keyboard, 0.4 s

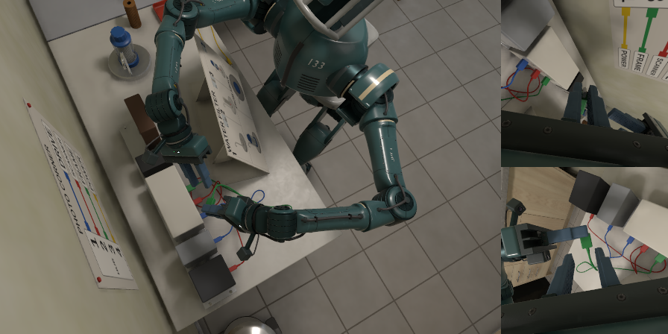R -63 815 256, 35 75 -56, -81 54 22, 32. L -43 868 197, -79 56 25, -51 -83 24, 10. Base. Camera 1134, 7 94 34, 100 -7 0

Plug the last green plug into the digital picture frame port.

R> d2 f3 s3 L> a2 r2 x10
